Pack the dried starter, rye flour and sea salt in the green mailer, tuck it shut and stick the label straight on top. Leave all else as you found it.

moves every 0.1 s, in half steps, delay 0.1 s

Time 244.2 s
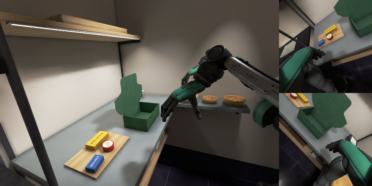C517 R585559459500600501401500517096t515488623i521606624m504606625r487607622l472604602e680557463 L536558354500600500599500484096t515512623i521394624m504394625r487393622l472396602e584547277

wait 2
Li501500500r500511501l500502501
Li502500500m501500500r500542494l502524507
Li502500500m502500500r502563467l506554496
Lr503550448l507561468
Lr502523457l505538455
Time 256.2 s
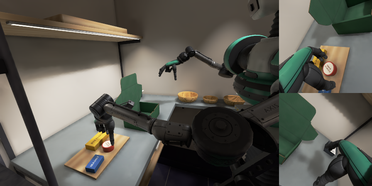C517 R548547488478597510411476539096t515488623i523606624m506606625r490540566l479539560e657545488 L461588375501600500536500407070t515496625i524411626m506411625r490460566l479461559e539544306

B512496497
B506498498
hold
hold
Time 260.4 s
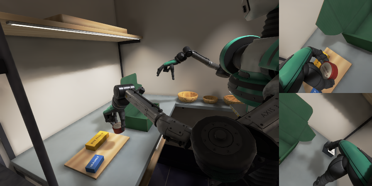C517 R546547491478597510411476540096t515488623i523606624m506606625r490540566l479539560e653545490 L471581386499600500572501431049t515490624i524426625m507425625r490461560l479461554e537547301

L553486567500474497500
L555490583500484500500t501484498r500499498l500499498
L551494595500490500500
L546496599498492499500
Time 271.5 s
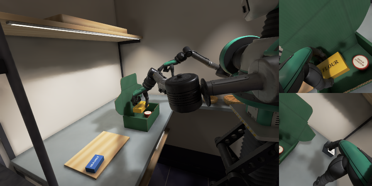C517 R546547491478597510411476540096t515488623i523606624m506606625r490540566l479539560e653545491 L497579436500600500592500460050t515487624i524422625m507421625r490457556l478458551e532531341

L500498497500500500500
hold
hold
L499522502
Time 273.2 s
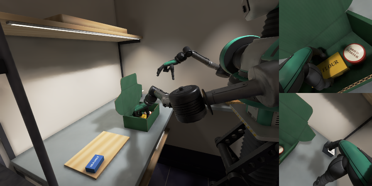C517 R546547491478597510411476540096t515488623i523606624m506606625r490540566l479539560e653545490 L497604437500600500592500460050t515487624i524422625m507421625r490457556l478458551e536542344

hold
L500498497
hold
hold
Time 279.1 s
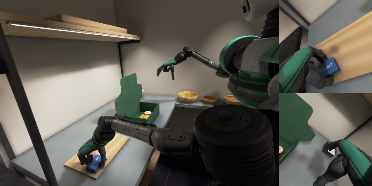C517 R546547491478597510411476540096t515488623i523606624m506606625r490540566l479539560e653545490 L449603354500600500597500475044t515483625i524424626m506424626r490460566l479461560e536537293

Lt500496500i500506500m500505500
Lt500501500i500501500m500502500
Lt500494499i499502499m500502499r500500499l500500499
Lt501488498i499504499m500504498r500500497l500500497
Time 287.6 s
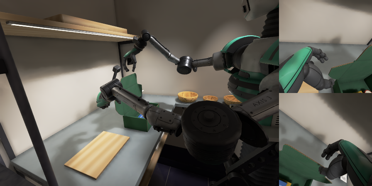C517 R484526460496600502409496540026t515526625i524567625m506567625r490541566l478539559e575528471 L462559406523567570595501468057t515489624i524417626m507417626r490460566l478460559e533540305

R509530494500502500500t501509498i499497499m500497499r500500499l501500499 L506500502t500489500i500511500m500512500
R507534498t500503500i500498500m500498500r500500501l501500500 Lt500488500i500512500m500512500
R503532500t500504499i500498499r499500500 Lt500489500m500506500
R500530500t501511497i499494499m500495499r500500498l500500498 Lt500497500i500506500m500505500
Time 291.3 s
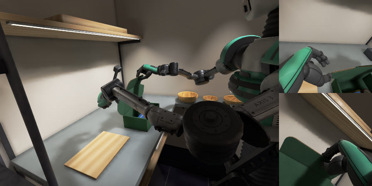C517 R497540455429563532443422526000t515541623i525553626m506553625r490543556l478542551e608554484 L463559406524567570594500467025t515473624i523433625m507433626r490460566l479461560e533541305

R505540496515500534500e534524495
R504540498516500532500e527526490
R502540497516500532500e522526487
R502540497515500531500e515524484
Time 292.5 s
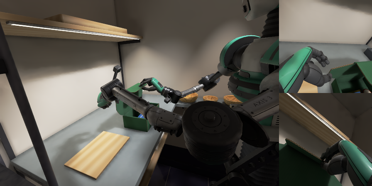C517 R500552453410519540483402509000t515539624i525552626m506553625r490543556l478542551e618564480 L463559407524567570594500467025t515473624i523433625m507433626r490460566l479461560e533541305

R502514501t500501500i500499500m500499500
R503514502498500493500t500499500i500501500m500501500
R503512502498500493500t500499500i500502500m500502500
R502512504498500493500t500499499i500502499m500502499
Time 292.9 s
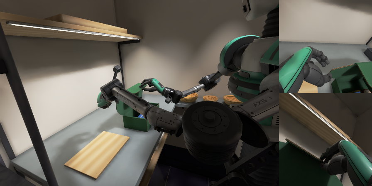C517 R501554453411523540479403510002t515537625i525555626m507555625r490543556l478542551e619564480 L463559406524567570594500467025t515473624i523433625m507433626r490460566l479461560e533541305

R504512505498500493500t500498499i499501499m500502499
R504512505498502493500t500492500i500510499m499508500r500498504l500499503
R502512504496502492500t500492501i499511499m499510500r500499503
R502516504495502486500i499509498m499509500r500498507l501498506
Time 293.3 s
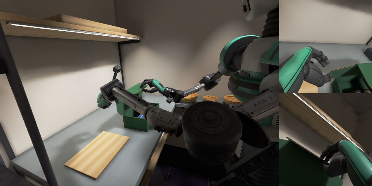C517 R503556453412527539476404511015t515533624i525563626m506563625r490542558l478541552e621564481 L463559406524567570594500467025t515473624i523433625m507433626r490460566l479461560e533541305

R501520506491502481500t500497500i498504498r500499504l500499503
R495524506491502476500i498500499r500500504l500500503
R490528507489500472500i498498500m500498500r500500502l500500502
R483530510487500468500i499497500m500495499r500500502e487490508
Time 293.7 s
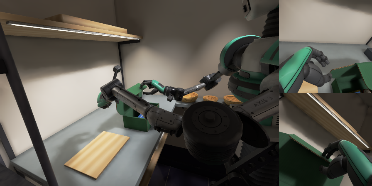C517 R503560453417541538462409517028t515529624i523570624m506572626r490541563l478540557e621563481 L463559406524567570594500467025t515473624i523433625m507433626r490460566l479461560e533541305

R478530513485500466500i500496501m500493499r500500502e480488507
R476524512486500472500i501497501m500492498r500500502l501500501
R481516509490500480500m500493499r500499501
R489508504496500489500m500495499r500499501
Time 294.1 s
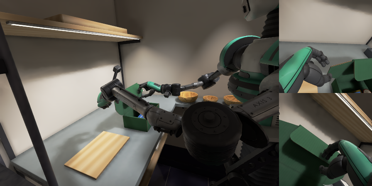C517 R499566455428561532444421525023t515528624i523567625m506566624r490541566l479540559e618561483 L463559407524567570594500467025t515473624i523433625m507433626r490460566l479461560e533541305

Ri500498500m500499501l500499501
Ri500497500m500501501
Rm500502501
R502500501500500497500t500498500i500500499m500503500
R520494497498500493500
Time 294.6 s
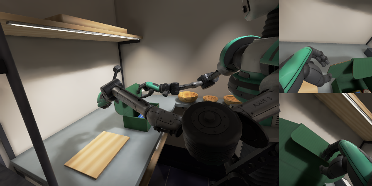C517 R498566455430564532442423526022t515528624i524565626m506565625r490540566l479539560e617561483 L463559407524567570594500467025t515473624i523433625m507433626r490460566l479461560e533541305

R540486493496500489500
R556482489494500485500i500501500m500501500
R558480493492500484500 L503500500
R547482510486500482500i500501501
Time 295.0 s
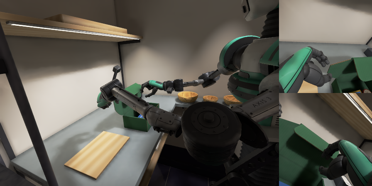C517 R506564454434569529437428528025t515527624i524566625m506567625r490540566l478539560e620558485 L463559407524567570594500467025t515473624i523433625m507433626r490460566l479461560e533541305

R535482531480498483500
R526484549473496483500e543426542
R522486561471494481500
R520484567469494482500 L503498500
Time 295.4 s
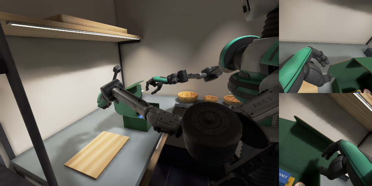C517 R514562458443581518428441536026t515527624i524567626m506568625r490540566l478539560e628548492 L463559406524567570594500467025t515473624i523433625m507433626r490460566l479461560e533541305

R519486569467494481500
R516486569468494483500
R510488570467496488500 L500500500
R504490572463496493500
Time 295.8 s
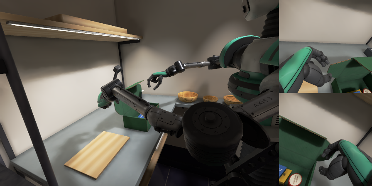C517 R519559472454589496419461544026t515527624i524567626m506568625r490540566l478539560e639528498 L463559406524567570594500467025t515473624i523433625m507433626r490460566l479461560e533541304

R498492573464496495500 L502500501
R492494571464496498500
R484496565464496498500
R473500557464496498500 L501500498
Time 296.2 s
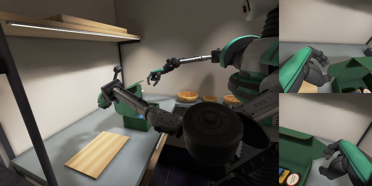C517 R519557487458586471416476549026t515527624i524567626m506568625r490540566l478539560e644519498 L463559406524567570594500467025t515473624i523433625m507433626r490460566l479461560e533541304

R464504548464496498500
R455510537465494497500
R451514526467494498500 L500500500
R455512517474496498500
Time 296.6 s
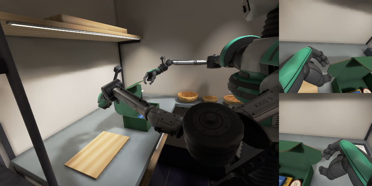C517 R512557497461576447414491551026t515527624i524567626m506568625r490540566l478539560e635532498 L464559406524567570594500467025t515473624i523433625m507433626r490460566l479461560e533541304

R467510511481498499500
R484504505
L503498500
hold
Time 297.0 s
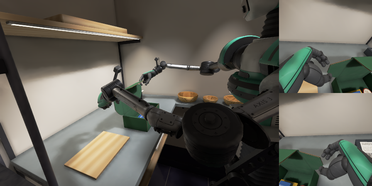C517 R504559499464567435413500549026t515527624i524567626m506568625r490540566l478539560e624540495 L463559406524567570594500467025t515473624i523433625m507433626r490460566l479461560e533541304

hold
R486508489t500503500i500497500m500498500 L495510516t500497500i500501500m500503500
R472516477500502500500m500499500 L490520530500502500500t500496499i501500500m500502499
R472522474t501510498i500494499m500496499r500500498l500500498 L494526535t501492498i500503499m500504498r500500498l500500498
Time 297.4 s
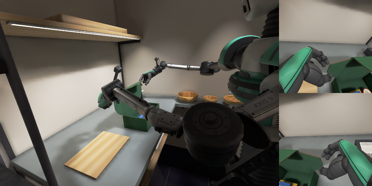C517 R504559498463567436413499549025t515527624i524567626m506567625r490540566l478539560e623540495 L463560407524567570594500467025t515473624i523433625m507433626r490460566l479461560e533541305

R481522476t500501500i500498499m500499500r499500500l501500500 L500524530t500501500i500500501m500501500r500500499l501500500
R488520476t500506498i500496499m500497499r500500499l501500499 L508524526t500497500i500501500m500502500l500500499
R491520476t499496501i500502500m500500501r500500501l500500501 L511520523t500493498i499503499m500504499r500499498l500500498e499500512
R494512485 L508512513t500501501i500502500m500499501r500500501l500500501e498498506
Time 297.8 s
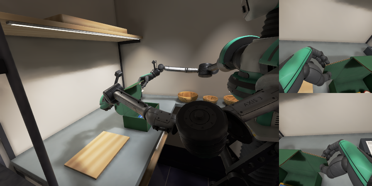C517 R498564493463567436413500550016t515533623i524562625m506565625r490540566l479539559e620543493 L463565414525567570594500466019t515469624i524434625m507436625r490460565l479461559e533543311

Lm500498501
hold
hold
Lt500501500
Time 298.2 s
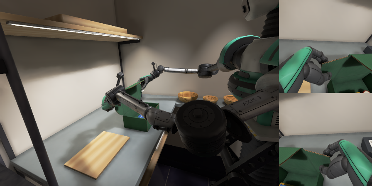C517 R498566491463567436413500550020t515529624i524564625m506565625r490540566l478539560e619544493 L464567416525567570594500466019t515470625i524436625m507436625r490460566l479461560e533543312

hold
hold
R502498501
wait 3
R498500499t500505500i500496500m500495500 Lt500494500i500505500m500505500
R498502499 L502500501
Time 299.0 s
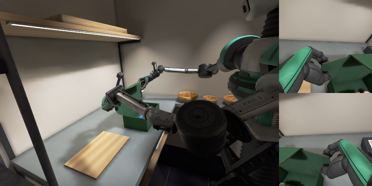C517 R498566491463567436413500550020t515530624i524564625m506565625r490540566l478539560e620544493 L464567416525567570594500466019t515470625i524436625m507436625r490460566l479461560e533543312

Rt500505500i500496500m500494500 Li500505500m500506500
R501500498t500505500i500496500m500494500 Lt500495500i500506500m500506500
Rt500504500i500496500m500494500 Lt500495500i500505500m500506500
Rt500504500i500496500m500494499 Lt500495500i500506500m500506500
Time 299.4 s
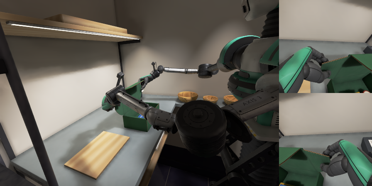C517 R498566491463567436413500550007t515536624i524558625m506557626r490540566l478539560e619544493 L464567416525567570594500466005t515463625i524443626m507444626r490460566l479461560e533543312

Rt500505500i500496500m500494499 Lt500495500i500505500m500505500
Rt500505500i500496500m500499500 Lt500494498i499503499m499503498l500500499
Rt500500499i500495500 Lt502483493i498507496m499507495r500500497l500500497
Rt501507498i499499499m500496498 Lt503473487i497511494m499512492l501500497
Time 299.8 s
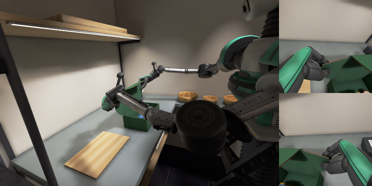C517 R498566491463567436413500550000t515539625i524554625m506554626r490540566l478539560e620544493 L464567416525567570594500466000t515461625i524447626m506446626r490460566l478461559e533543312

Rt502517494i498494497m499490495r500500498l501501498 Lt504473486i497512494m499513492r500500497
Rt503527489i497490495m499486493r500500497 Lt503473487i497513494m498514492r500500497l501499498
Rt503529487i497488495m498485492r500500497l501501497 Ll501500498
R498500499r500500497 Lr500500497l500500498
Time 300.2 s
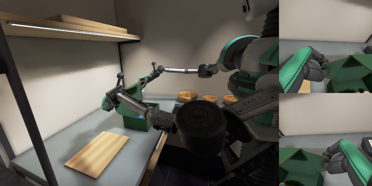C517 R498566491463567436413500550000t515541624i523553625m509553626r490540564l479540558e619544493 L464567416525567570594500466000t515459624i524448625m507447625r490460562l479460556e533543312

Rr500500497l500500498 Li497512495m498514493r500500497l500500498
Rm496485492r500500497l500500498
Rr500500497l500500498 Lr500499497l500499498
hold
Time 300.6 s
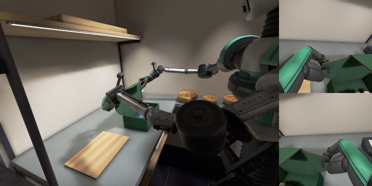C517 R497566491463567436413500550000t514541624i522553625m505553626r490540561l479540555e619544493 L464567416525567570594500466000t515460624i524448625m509447625r490460559l479460554e533543312

R503502500498506499500r500501497l500501498 L503500500500494500500
R507502498498514499500 L507500498500486500500t503473487r499499499l500499499
R514504495501524498500 L512500497498478499500
R518504493501532498500m503485491r500501499l500501498 L518500496498470499500
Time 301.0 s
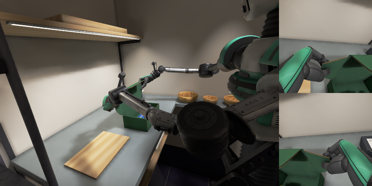C517 R498566491458567438417500556000t513541624i522553625m502553626r490541558l478541553e621543494 L465567416520567572596500473000t516460624i524448625m509447625r490459557l478459552e533543310

R518504489498536499500 L520502497500466500500m496514492r500499499l500499499
R517506488498536499500 L520502500500464500500
R515504486498536499500i499489495m500483491r499501499e519490504 L520502503500464500500
R512504484501538498500 L520504503501462498500
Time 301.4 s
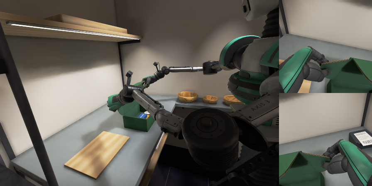C517 R501566489444567451434500575000t513541624i522552625m505554626r490542557l478542551e629540496 L467567415500567574600501499000t514459624i524448625m507446626r490458556l478458551e535545306

R511504481501538498500 L521504505500462497500t506474488r500499500e507520518
R511504478500538500500 L522504507500464497500e504516525
R509502477497538500500t504526487m496482489r500501499 L523504509498464499500i497510495m498517490e503518532
R508502476498536499500 L523504512500462500500e505520541
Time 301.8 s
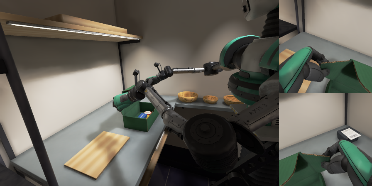C517 R503566487433567469458499591000t514542624i523552625m508555626r490542556l478542551e630541495 L470567414480567571596500527000t514459624i524449625m507445626r490457556l478458551e536549308

R506502472500536500500 L526504515501462498500
R505502469500538500500 L529504519500464497500
R505504466500536500500 L531504523498466499500
R502504464500530500500 L531504523498470499500
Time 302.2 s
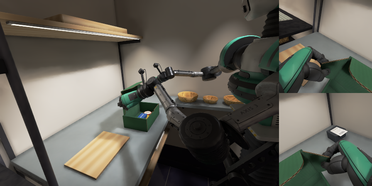C517 R505566483427567489485499599000t514542624i523553625m508554626r490543556l478542551e625549491 L475567416461567563585500552000t515459624i524447625m509446625r490457556l478458551e537553317

R499502462498524499500 L528504526500476497500
R495502459498516499500 L527504530500482497500i496513495
R494502468500510500500 L521504525498490499500
R496502482m497485492 L514504515
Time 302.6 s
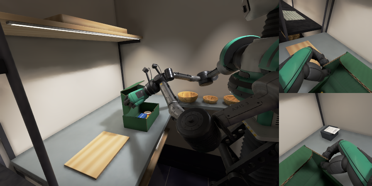C517 R505566476425567501501500600000t516541624i523554625m508553625r490543556l478542551e616556486 L480567420451567556575500566000t517460624i524446626m509447625r490457556l478458551e539555328

hold
hold
hold
R499500492t500514495i499493497m498492496e498494503 L505502506t501486495i499508497m497508496e497494500
R501500488t499500500i500499500m499500500 L510502507t500499500i500501500m500501500
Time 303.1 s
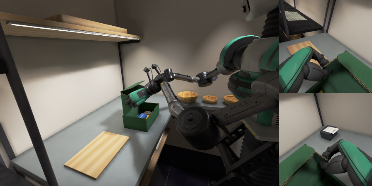C517 R505567475425567503503499600000t517540624i523554625m508553625r490543556l478542551e614558484 L481567421449566555574501567000t517460624i523446626m509447625r490457556l478458551e539555330

R501498488t500499500i500501500m500501500 L511502506t500501500i500499500m501499500
R503498490t500499500i500501500m501502500 L511500506t500501500i499498500m501497500
R503498490t500499499i499501499m501502499 L511500506t500501499i499499499m500497499
R503498490t500498499i499501499m500503499 L511500506t500502499i499499499m500497499
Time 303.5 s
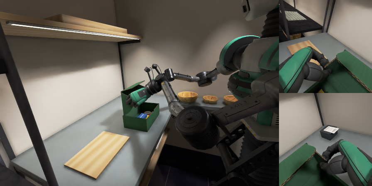C517 R505566474425567502502499600003t517538625i524558626m508554626r490543556l478542551e614557485 L482567421450567555574500567003t517462625i524442627m509446625r490457556l478458551e539554330

R501498486498496499500t499492500i500507499m500510499r500498504l500499503 L511500508500504500500t499508500i500494499m500491500r500502503l501502502
R500498483498494499500t499491500i500509499m499513500 L513500512500506500500t498509500i500493498m499490500r500503504l500501502
R499498482500494500500i500508499m499508500r500498507l501498506 L514500515500506500500i500494498m499493500r500502506l500501504
R497500480500494500500t499496500i500504499m498502501l500499503 L512500514500506500500m499498500l500501503
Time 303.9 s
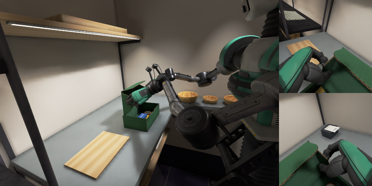C517 R506566471426567500500500600018t516532624i523567625m508564624r490541559l478541553e614557484 L484567423451567556576500565018t517468624i523433626m509437625r490459558l478459552e539555331

R494500481500494500500i501500499r500500504l500500503 L511500516500506500500i500502499m498500501l501503504
R493500482500492500500i501497499m499498500r500500502l500500502 L509500514500508500500i500505500m499501501r500500502l501502503
Ri501495500r500500502 L506500509i500507499m499500500r500500502l501500504
Ri500494500m500499500r500500502 Li500508499r500500502l501500502
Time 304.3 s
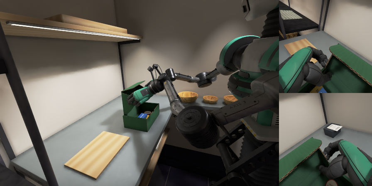C517 R505566467426567496495500600026t515528624i524573625m506566625r490541564l478540557e613558483 L486567426454567559579500561025t516471624i524428625m507434625r490460563l479462557e540555332

Ri500493500l501500501 Li500508499r500500502
Ri499492500 Li500507499l500500501
R503496500t500495500i499497500m500505500 L501496498t500505500i500501499m500495500r500500501
R522480501t500490500i499505500m500511500l500499501 L512478484t500511501i500493500m500490501
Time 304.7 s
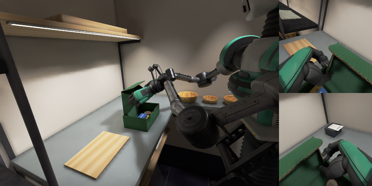C517 R505566467426567496495500600025t515528624i524570626m506565625r490541566l479540559e613558483 L487567427454567559579500561022t515471624i524433625m507434625r490460565l479461559e540555332

R541462505503498500500t500488500i500510499m500512500 L522462467498502499500t500512500i500488500m500488500e490492470
R544456515507492498500i500510499 L518456456493508502500i500489500m500492500e485486456
R537460525512484497500i500507499 L503460455490516507500i500492500e484482448
R520472530518478496500 L487472463484522511500
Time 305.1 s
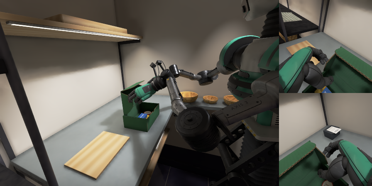C517 R511560468426568495492498600046t515517624i524579625m506577625r490541566l478539560e618554487 L490561421456568559581502559045t515483624i524422625m507422625r490460566l479461560e538554327

R507484535522472494500i500499500 L479484472480528513500t500501500i500500501
R499490539523470492500i500497501 L472490477479530512500i500502500
R499490539523470492500i500496501 L469490477480530513500i500503500
R499490539525470493500 L469488475479530515500
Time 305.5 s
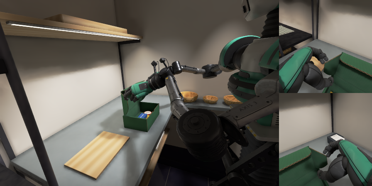C517 R514556475431572492473484595049t515515624i523581625m506578625r490541566l478539560e628544494 L486557414461572558590516541049t515484624i524420625m507421625r490460566l479461560e535550315

R499490539524470495500 L471490476479530515500
R497490535522470494500 L470490480480530513500
R493492532522470494500 L470494483480530513500e497470460
R490494530524470495500 L471494489481530516500e497470468
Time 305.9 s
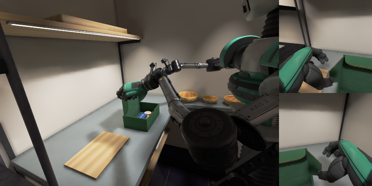C517 R513554483437577490451470582048t515515624i523578626m506578625r490541566l478539560e636533497 L480555409466577554594530516048t515485624i524422625m507421625r490460566l479461560e534545305

R487496525525470493500 L470494493481530516500
R483498522525472493500 L472498497480530513500
R479498519524472495500 L472500501480530513500
R476502515522470494500 L474500508480530513500
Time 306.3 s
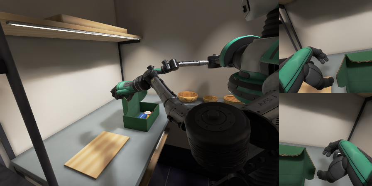C517 R511553489443582492433460562048t515515624i523578626m506578625r490541566l478539560e638529498 L474554408470582549591540490048t515485624i524422625m507421625r490460566l479461560e534539300

R474502511523470492500 L476502512479528515500
R470504507525470493500 L477504518479528515500
R468506503524470495500 L476506522480530513500
R467508501524470495500 L477506525480530513500
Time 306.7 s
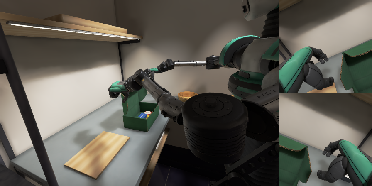C517 R505554492449586494419455538048t515515624i523578626m506578625r490541566l478539560e633531498 L468555410471586542582545464048t515485624i524422625m507421625r490460566l479461560e532534301

R466508499524472495500 L478508526482528514500
R471506499519476494500 L483506522486522512500
R481504499515484496500 L486504515488516509500
R491502498508492499500 Le496484509
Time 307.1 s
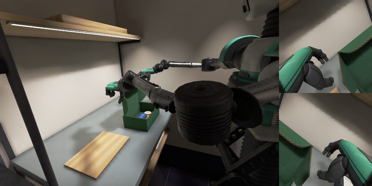C517 R498556492454589498412455514048t515515624i523578626m506578625r490541566l478539560e626534497 L464557415472589536568545442048t515485624i524422625m507421625r490460566l479461560e530529307

L500498500499502502500
hold
hold
R497500480500498500500 L513500512
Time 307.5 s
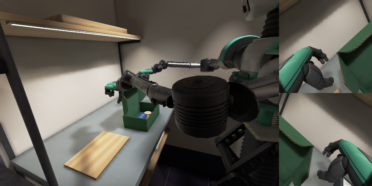C517 R497556492455589499411455509048t515515624i523578626m506578625r490541566l478539560e624535497 L463557416471589535565545438048t515485624i524422625m507421625r490460566l479461560e529527308

R494502461 L525498526
R494502458 L527498527
R496500465 L522500524
R498500469 L520500520
